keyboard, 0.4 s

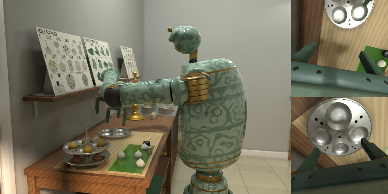R -180 361 1482, -14 97 -21, 89 3 -45, 107. L -200 272 1319, -11 98 19, 97 14 -20, 110. Base. Camera 448, 0 14 99, 100 -1 0

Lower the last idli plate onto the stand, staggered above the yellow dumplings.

R> d36 f9 w73 i5 q11 j4 z3 L> d9 f62 w44
